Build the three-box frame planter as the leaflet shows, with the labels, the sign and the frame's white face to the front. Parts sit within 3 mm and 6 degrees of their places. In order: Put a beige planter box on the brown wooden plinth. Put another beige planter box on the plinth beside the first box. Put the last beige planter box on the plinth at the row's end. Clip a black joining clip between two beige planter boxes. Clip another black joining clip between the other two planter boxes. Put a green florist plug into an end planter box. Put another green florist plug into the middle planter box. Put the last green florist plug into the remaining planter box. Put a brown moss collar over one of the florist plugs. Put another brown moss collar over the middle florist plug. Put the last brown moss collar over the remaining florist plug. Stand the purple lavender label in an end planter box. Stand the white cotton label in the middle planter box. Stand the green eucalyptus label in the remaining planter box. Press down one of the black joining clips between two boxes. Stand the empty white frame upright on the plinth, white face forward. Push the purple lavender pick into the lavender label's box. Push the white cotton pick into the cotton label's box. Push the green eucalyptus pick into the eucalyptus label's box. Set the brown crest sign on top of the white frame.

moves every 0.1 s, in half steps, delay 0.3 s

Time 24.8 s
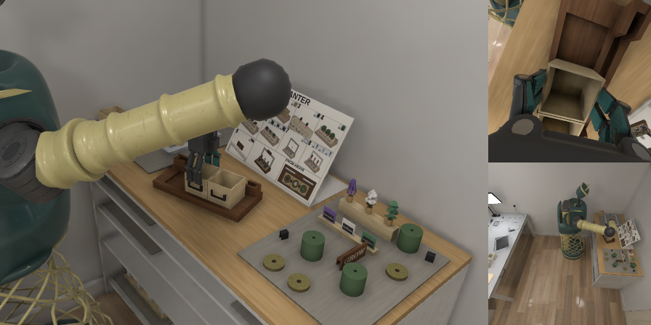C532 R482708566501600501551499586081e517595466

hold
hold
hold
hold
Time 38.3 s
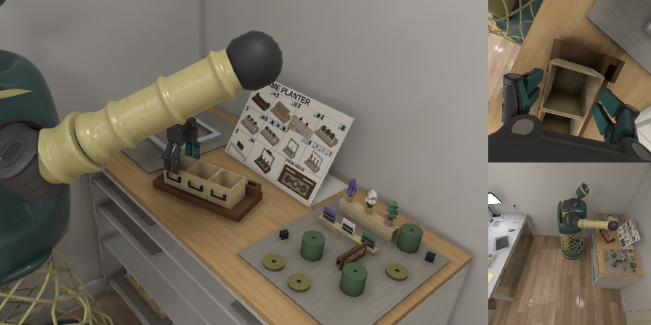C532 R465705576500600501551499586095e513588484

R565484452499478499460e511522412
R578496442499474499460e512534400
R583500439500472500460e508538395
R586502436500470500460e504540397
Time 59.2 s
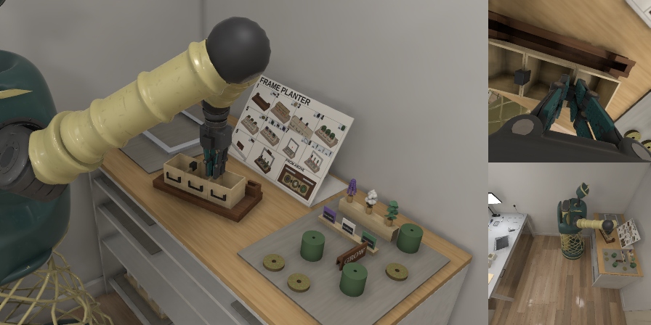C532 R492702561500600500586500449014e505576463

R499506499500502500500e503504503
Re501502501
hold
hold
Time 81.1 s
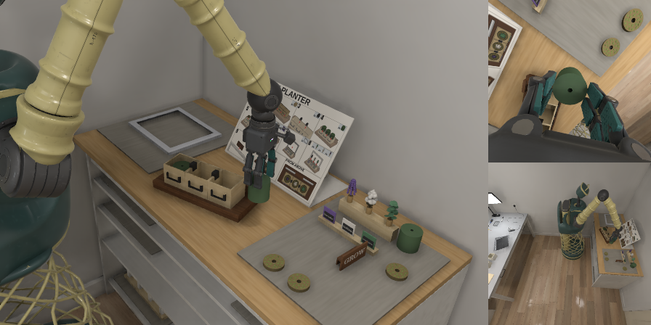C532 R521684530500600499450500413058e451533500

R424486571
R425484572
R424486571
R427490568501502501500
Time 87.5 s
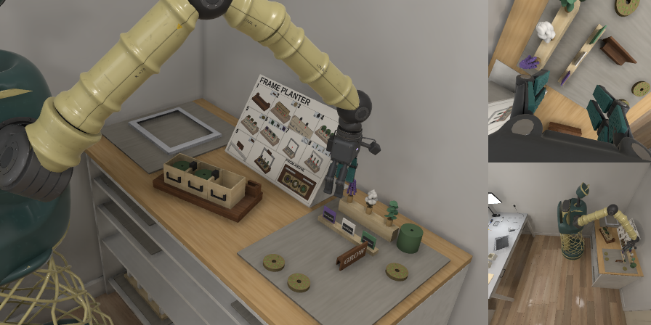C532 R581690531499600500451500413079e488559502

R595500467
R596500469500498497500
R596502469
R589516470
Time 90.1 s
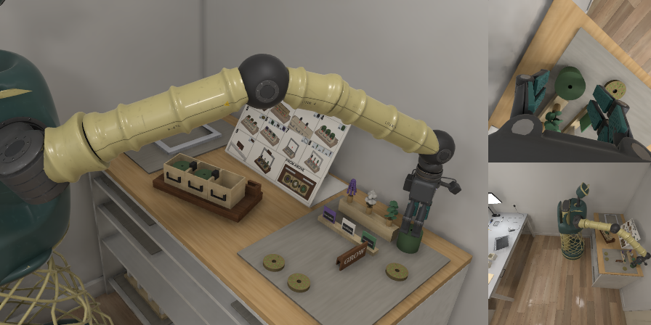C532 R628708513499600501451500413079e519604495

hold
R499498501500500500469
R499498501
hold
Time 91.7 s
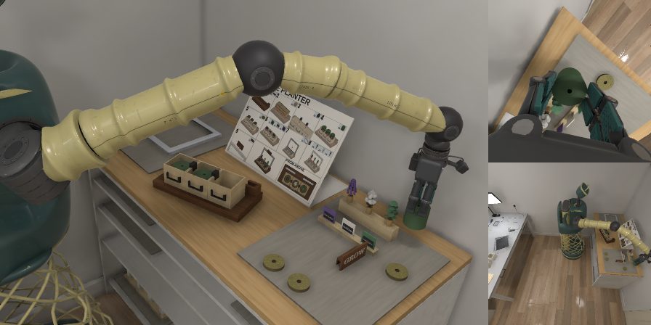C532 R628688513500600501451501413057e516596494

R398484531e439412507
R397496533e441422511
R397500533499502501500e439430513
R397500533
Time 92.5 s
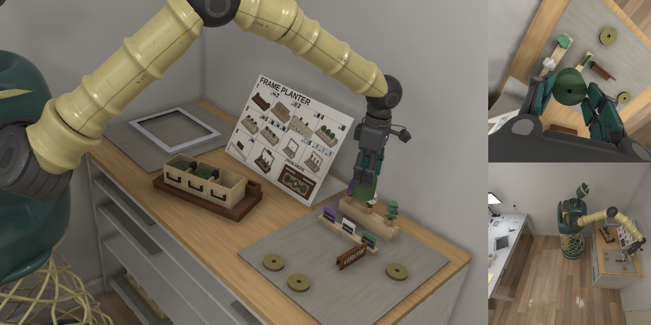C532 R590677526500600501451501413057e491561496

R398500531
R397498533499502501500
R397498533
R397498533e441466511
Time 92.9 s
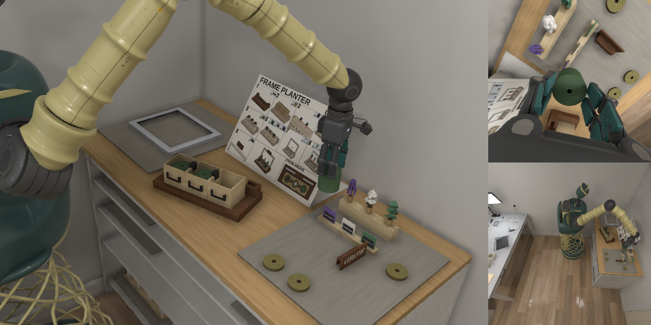C532 R568677533500600501451501413057e478550500

R397498533e442468510
R398498531
R398498534
R398500534
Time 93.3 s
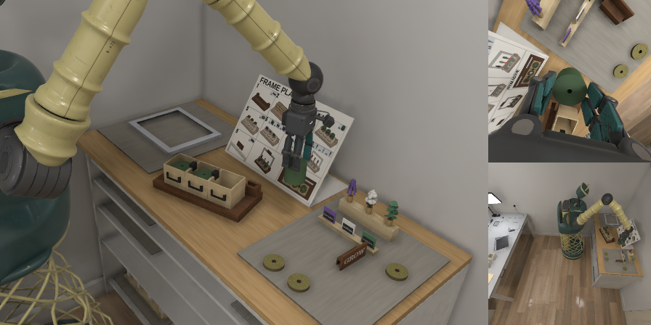C532 R545677541500600500450500413057e463541505

R398500531501502501500
R398500531
R403502530
R417516527
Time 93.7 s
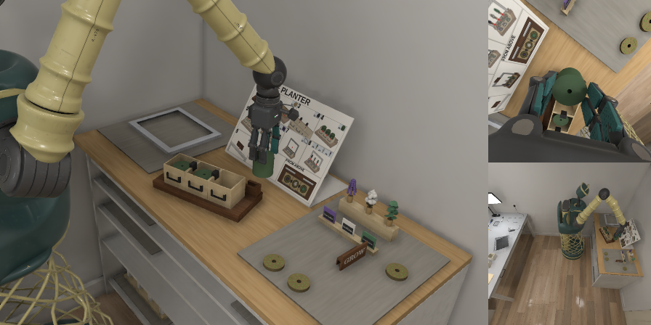C532 R523677548500600500450500414057e449535510

R436532521
R466538511500500503500
R489534506
R496518501
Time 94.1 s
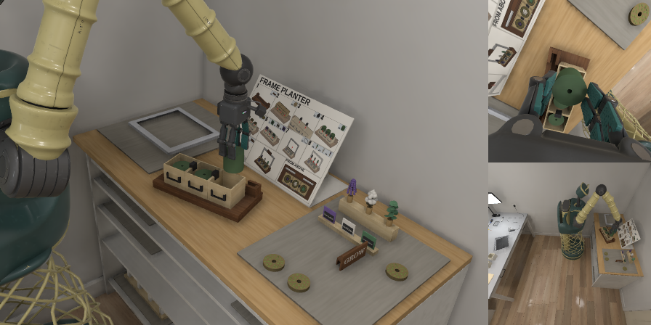C532 R503679555500600500449500414057e435531514

hold
hold
R500500500
hold
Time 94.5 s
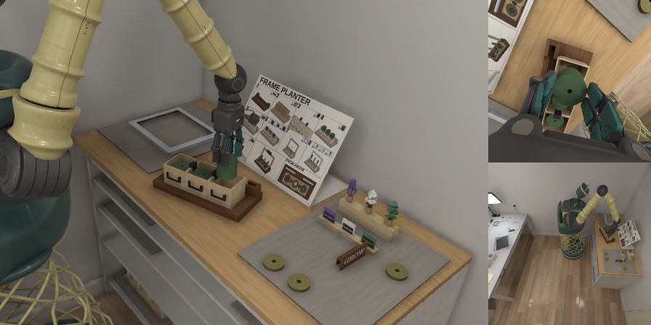C532 R500685556499600500449500414057e437533517

hold
R500500500
R500502500
hold
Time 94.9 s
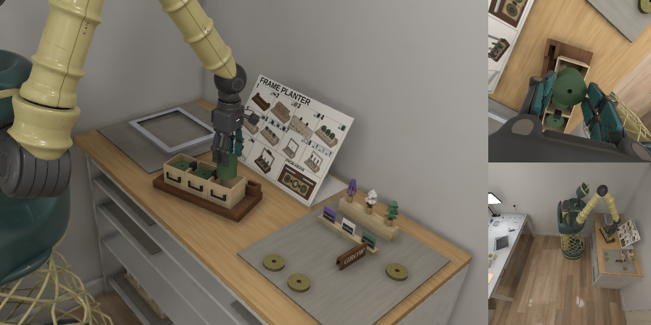C532 R500685556499600500449500414057e437533517

hold
R500498500
hold
R500508500
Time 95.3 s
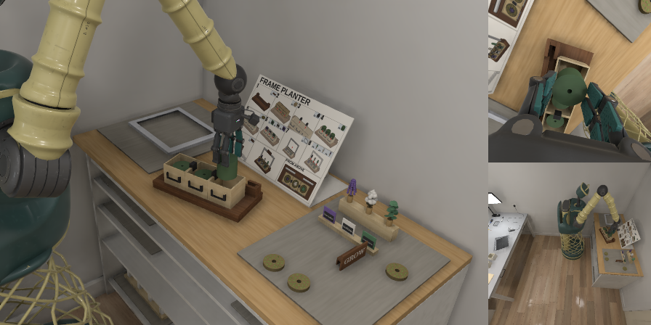C532 R500685556499600500449500414057e437533517

R500522500
R500534500501500499500
R500542500
R499546499
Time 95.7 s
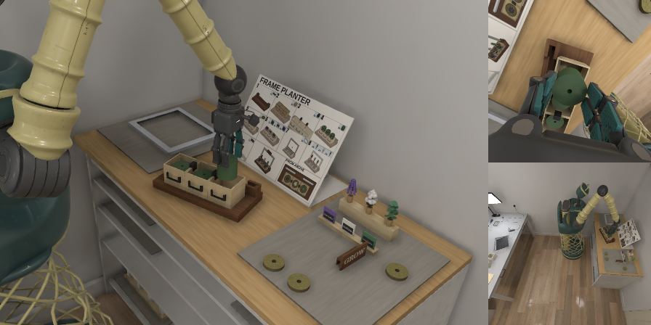C532 R500686556499600500449500414057e438533518

R500546500
R500540500
R499532501
R499520501
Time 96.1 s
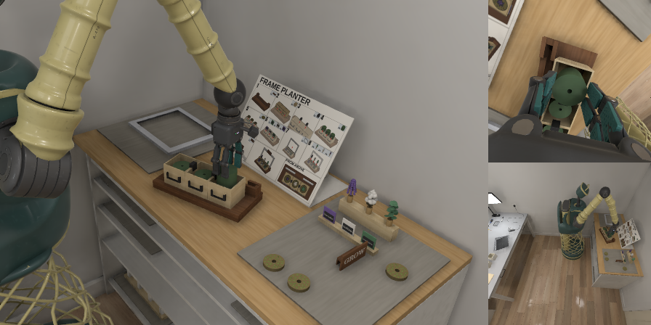C532 R500696555499600501449500414057e444537521

R499508499
hold
hold
hold
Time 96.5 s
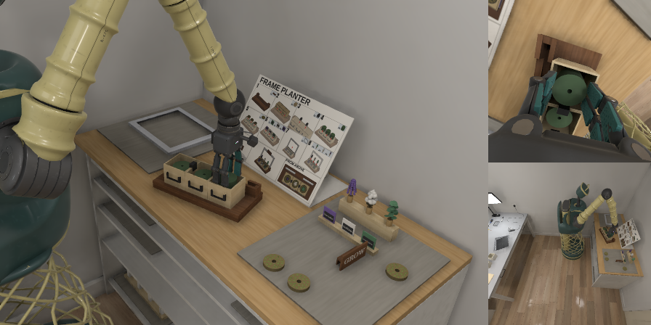C532 R500702556500600501449501414057e449540524

hold
R499500501500500500515
hold
hold
hold
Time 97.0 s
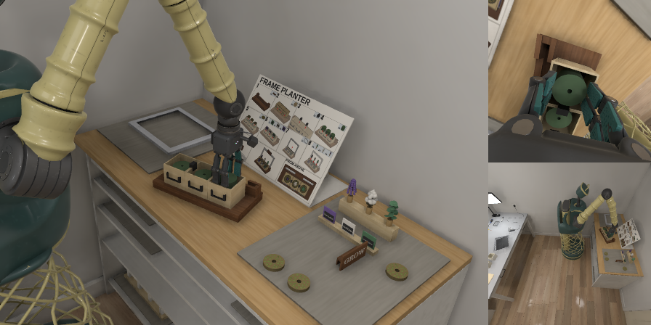C532 R500702555500600501449501414057e449540524

hold
R500498500
hold
hold
R500498500
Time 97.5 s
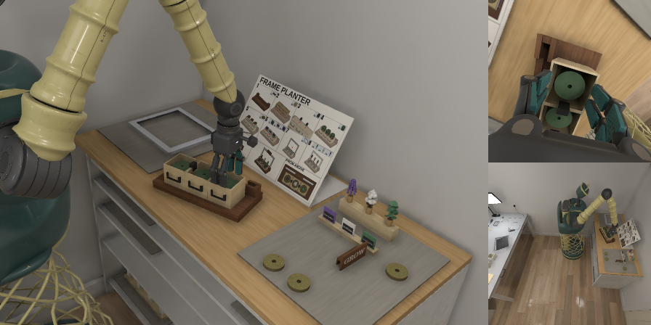C532 R500702556500600501449501414072e449540524

R500490500
R500482500
R500480500
R499482501e494492486
R499490501e500494489
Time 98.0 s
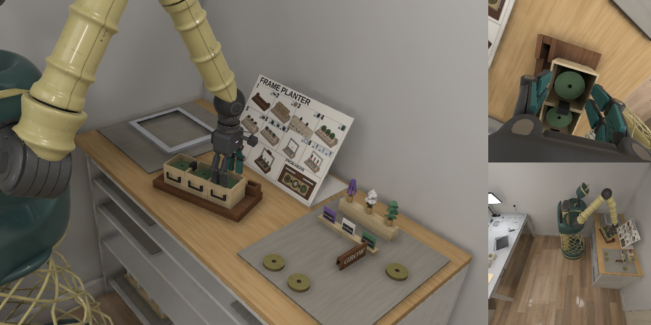C532 R500701556500600501449501414072e448540524

Re500498497
R500500500
hold
B500500499
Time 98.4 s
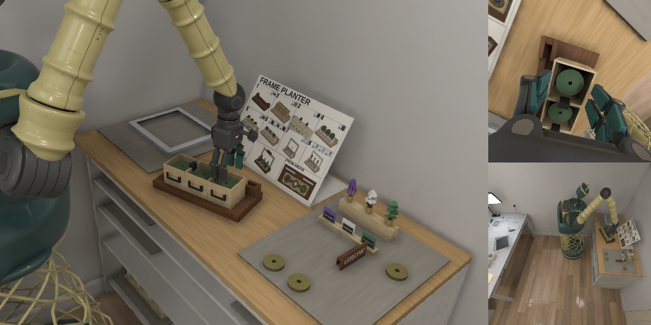C532 R500698556500600501449501414072e446538521

B500500491
B500500475
R500500497 B500500459
R500500494 B500500446
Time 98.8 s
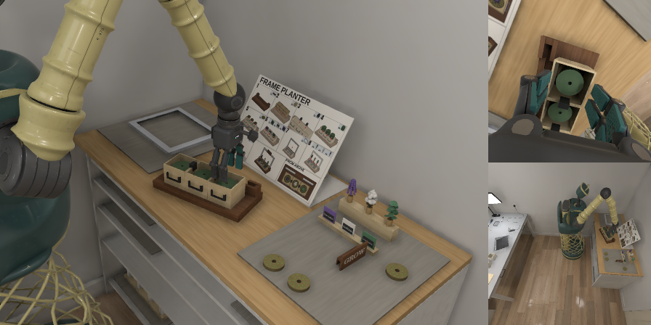C532 R500698556500600501449501414072e446538521

B500500438
B500500435
R500498500 B500500438
R500498500500502500500 B500500446
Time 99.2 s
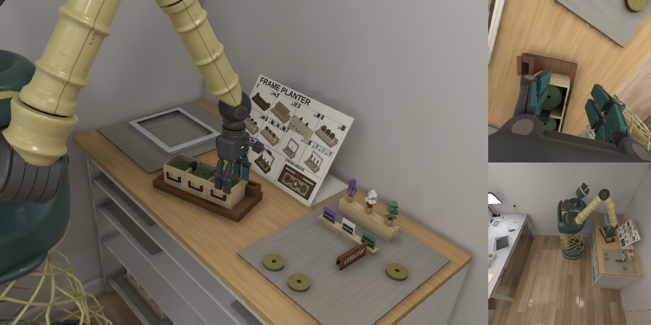C532 R505698538500600501440501420072e448538510

B500500457
R500500503500500500500 B500500473
R499500504
R500500506
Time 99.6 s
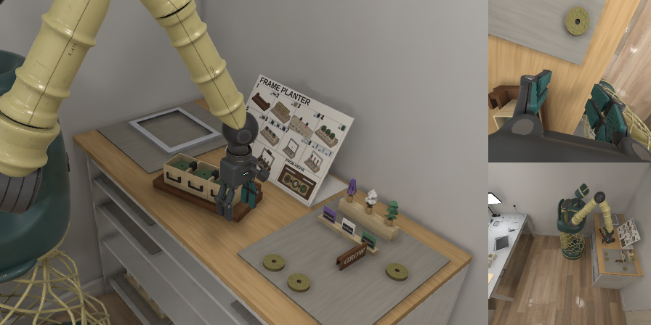C532 R508698508500600501425501433072e447538492

hold
hold
R499500499
hold
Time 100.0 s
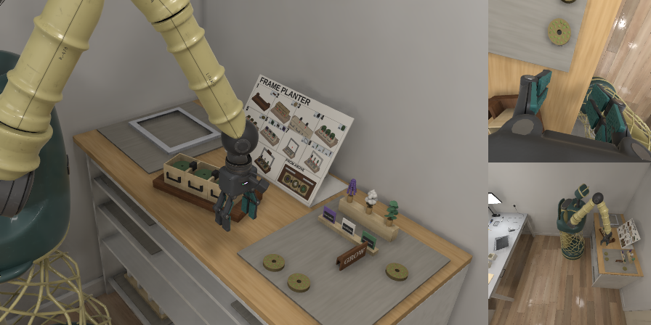C532 R508698501500600501422501437072e446538487

hold
R506488500
R514478494
R530486490500498500500
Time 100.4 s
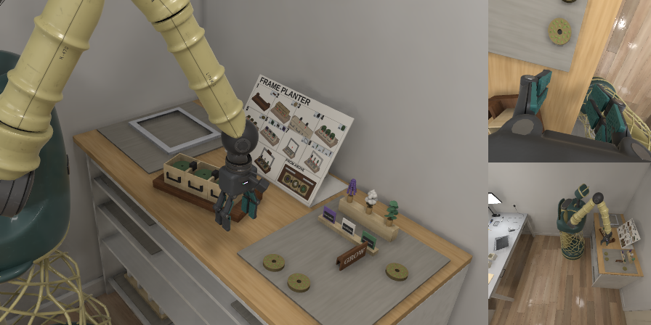C532 R508698501500600501422501437072e446538487

R545506486500498500503
R561528481499498501500
R572542479499496501500
R572552479
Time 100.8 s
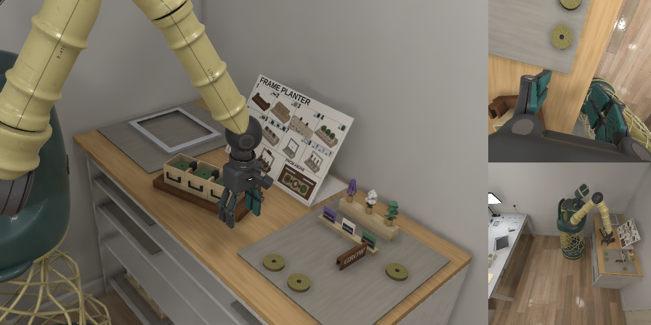C532 R512695500500600501423501436072e446538486

R565554480500498497500
R548554486500498497500
R530552490
R516542496499498499500
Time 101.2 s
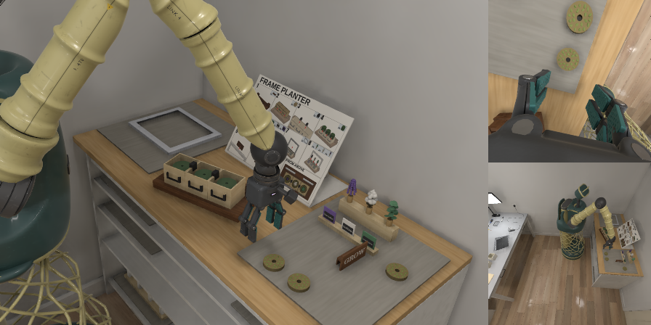C532 R526703495499600501424499435075e460546484

R506530500
R500514500
hold
R500500500
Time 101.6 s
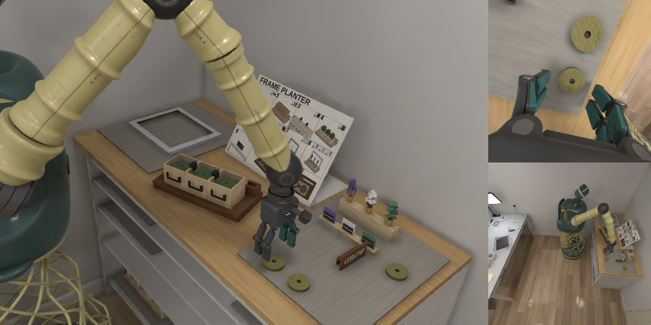C532 R534715492499600500425500434075e471555483

hold
R499502501
R499512496
R499524493501502499500
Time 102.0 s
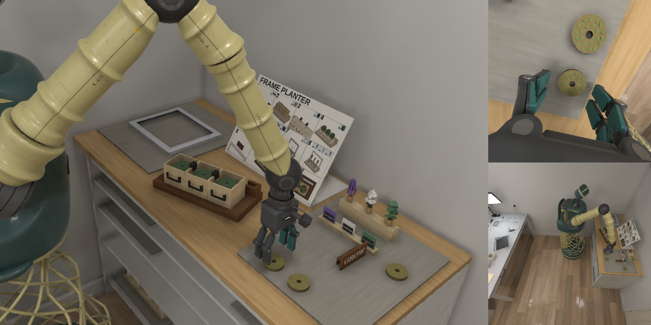C532 R534717492499600500425500434075e473556484

R500530494
R500526497
R499514499
hold
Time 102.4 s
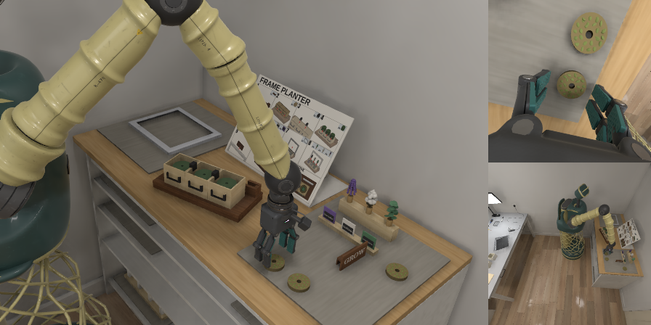C532 R534719492500600501425500434075e474558483

hold
R500500500500500500469
hold
hold
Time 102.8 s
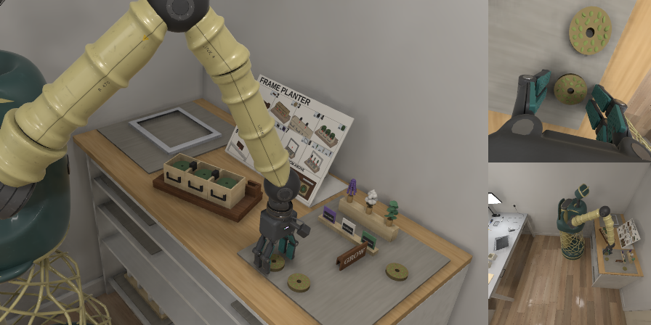C532 R534723491500600501424501434075e477560483

hold
hold
hold
R500480500
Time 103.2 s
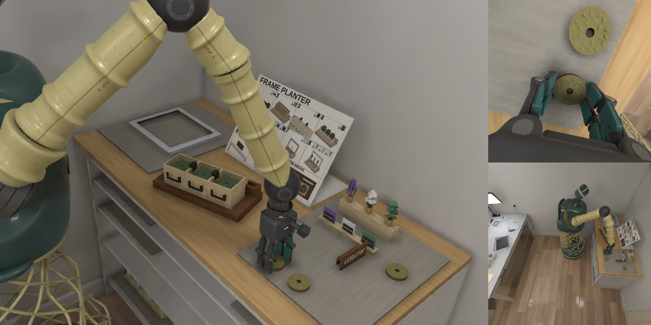C532 R534723491500600501424501434054e477560483

R499458501
R492434509
R482424521500498500500
R463436545499494501500e442456519
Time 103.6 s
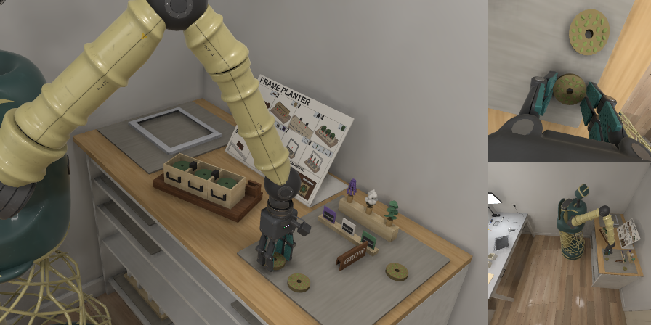C532 R534720491500600501424501434054e476559483

R446458565499492501500
R441474574500492500500
R437482578500492500500
R434484578501492501500
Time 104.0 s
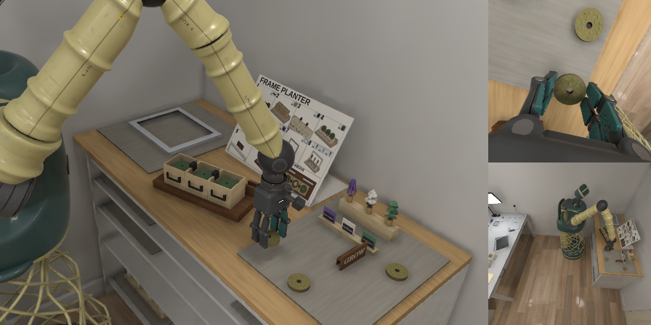C532 R529706498500600501426501432054e464550485

R434482578501492501500
R434484578500492503500
R437484578501492501500
R437484578500492500500
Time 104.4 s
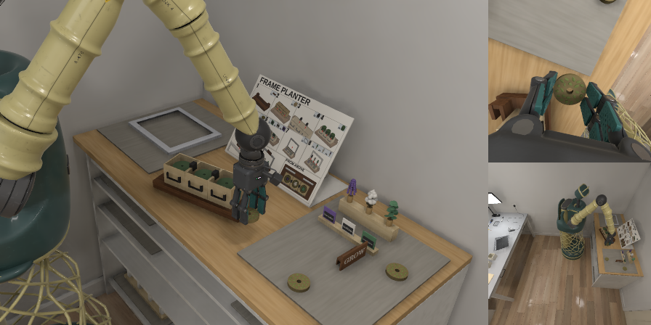C532 R515702516500600500431501428054e453544495

R435482577500490500500
R434484578501490501500
R437484578501492501500e465490513
R437484578501492501500e483488492
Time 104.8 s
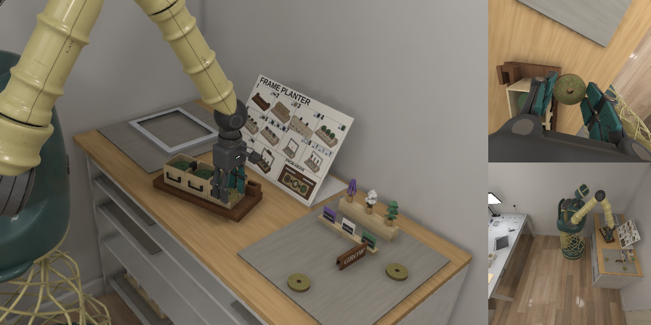C532 R501698533501600500435500424054e440541506

R435484577501492501500e496490482
R435484577501492501500e496494487
R435482579501492501500e499496493
R437484581501492501500e508498491
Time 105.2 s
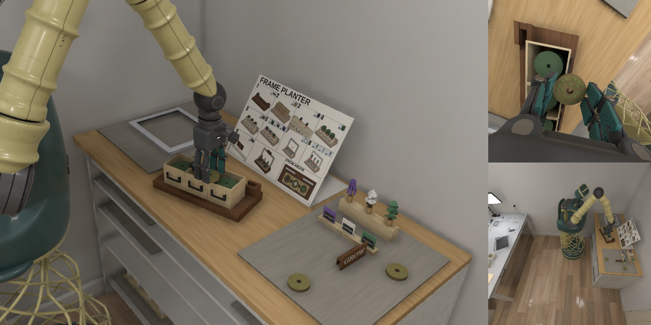C532 R486695550501600500441500419054e431539511

R438488577501492501500e517504494
R448506564501492501500e520512506
R459522550501494501500e527520515
R476532530e527520518
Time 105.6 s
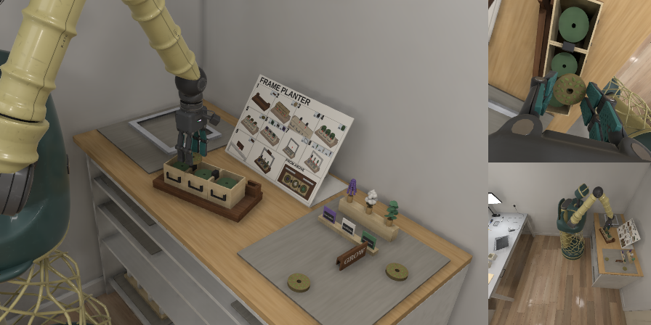C532 R472691568501600499446500416054e429538510

R490530513
R497518503
hold
hold
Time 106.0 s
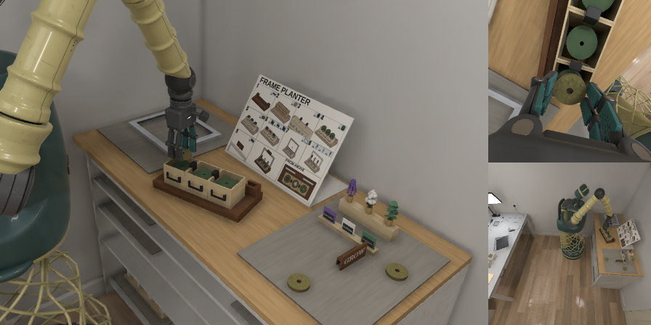C532 R465696577500600500449500414054e433541513

hold
hold
R500510500
R500520500501498501500
R500522500e517510506
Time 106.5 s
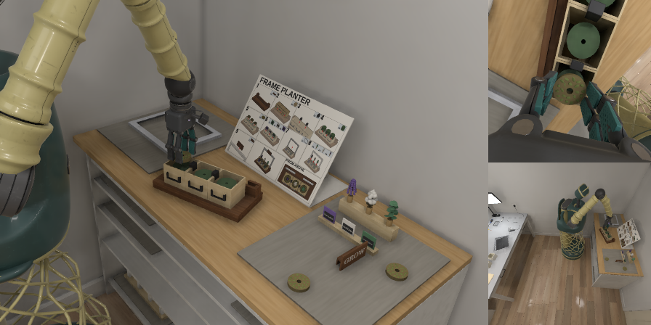C532 R465697577500600500449500414054e434542514

R500518500501500499500e516510501
R499508499e508506500
Re503500500
hold
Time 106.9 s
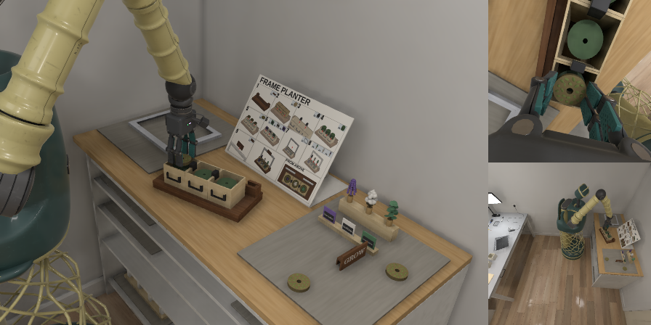C532 R465701577499600501449500414054e437544516

hold
R500502500500500500518
R500500500
hold
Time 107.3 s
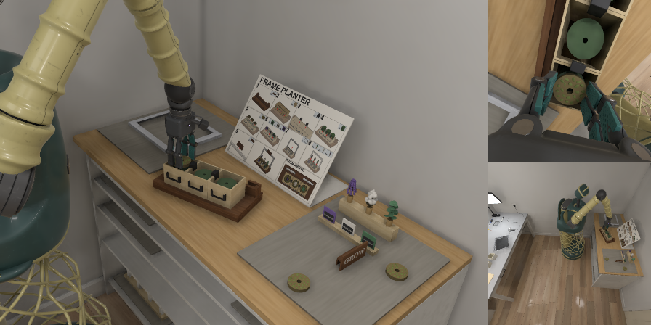C532 R465702577500600501449501414054e438544515

hold
hold
hold
hold
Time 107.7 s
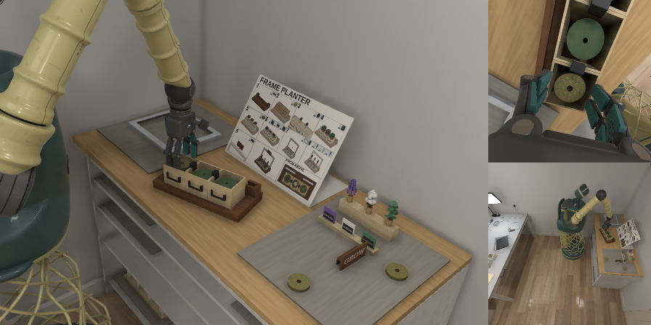C532 R465702577500600501449501414072e438545516

hold
R500496500
R500482500
R501468499
R506462491
R513464484
R527474470
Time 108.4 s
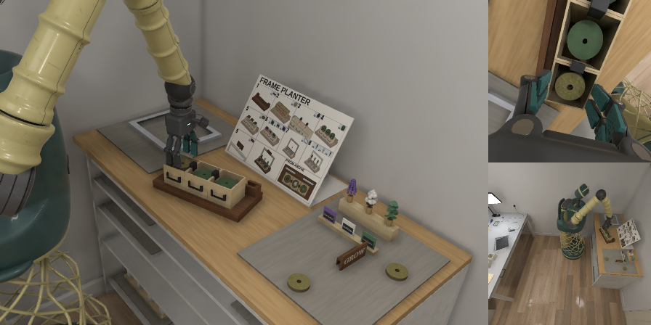C532 R465699577500600501449501414072e437544514

R539484455499500501503
R552498439
R562508426
R568512421500498500500e545504443
